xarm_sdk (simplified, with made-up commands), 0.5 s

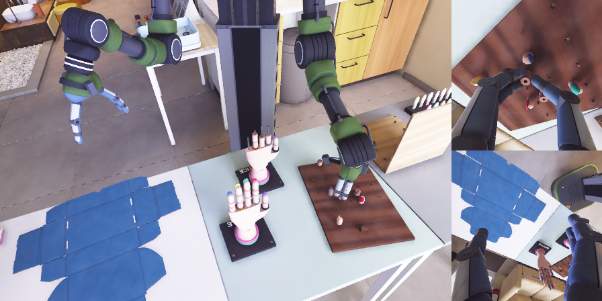R 565 -269 353, 0 0 -100, -94 35 0, 126, tips 0 -75 146, 12 74 147, -12 74 147. L 449 401 39, 11 -4 -99, -94 32 -12, 9, tips 0 15 145, 12 -10 147, -12 -12 147. Base. Camera 1031 237 792, -67 -24 -71, -24 97 -10
right.set_servo_cartesian([564.5, -268.8, 352.9, 179.8, -0.3, -110.3])
right.set_gripper_position(850)
right.move_thumb(0.0, -74.9, 145.6)
right.move_index(11.5, 73.6, 146.7)
right.move_middle(-11.5, 73.6, 146.7)
left.set_servo_cartesian([448.8, 401.3, 39.3, -173.2, -0.1, -108.6])
left.set_gripper_position(61)
left.move_thumb(0.0, 15.0, 145.4)
left.move_index(11.5, -10.4, 147.0)
left.move_middle(-11.5, -11.9, 146.7)
base.move(0.0, 0.0, 0.0)

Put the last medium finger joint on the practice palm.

right.set_servo_cartesian([564.7, -268.7, 352.8, 179.8, -0.3, -110.3])
left.set_servo_cartesian([448.6, 397.1, 62.3, -173.2, -0.1, -110.1])
left.set_gripper_position(0)
left.move_thumb(0.0, 4.3, 141.4)
left.move_index(11.5, -2.4, 144.0)
left.move_middle(-11.5, -4.1, 144.1)
base.move(0.0, -0.1, 0.0)
